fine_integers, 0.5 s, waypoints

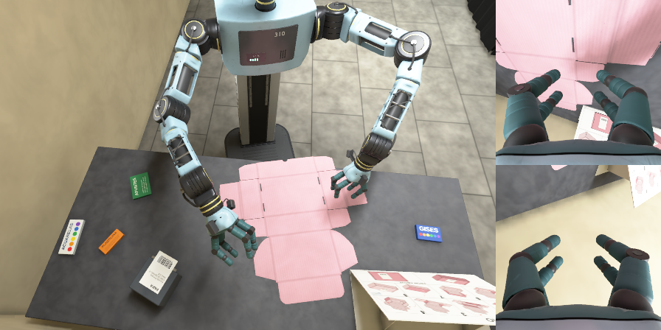R 768 -181 1045, 77 40 -50, -5 82 57, 49, tips 19 -33 131, 19 33 131, -19 33 131, -19 -33 131. L 574 205 867, 24 -27 -93, 7 96 -26, 50, tips 19 33 131, 19 -33 131, -19 -33 131, -19 33 131. Base. Camera 917 -165 1807, -47 4 -88, 14 99 -3
76814,-18144,104507,2722,21671,7105,4914,1857,-3270,13079,1857,3264,13093,-1857,3264,13093,-1857,-3267,13093,57409,20450,86692,532,28601,-3977,4953,1857,3275,13078,1857,-3297,13101,-1857,-3300,13101,-1857,3316,13094,0,0,0

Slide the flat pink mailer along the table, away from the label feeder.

67037,-15559,86950,-760,27467,3816,4963,1857,-3288,13082,1857,3324,13104,-1857,3324,13104,-1857,-3326,13104,57256,20443,86803,529,28601,-3992,4996,1857,3291,13080,1857,-3332,13104,-1857,-3332,13104,-1857,3343,13102,0,0,0
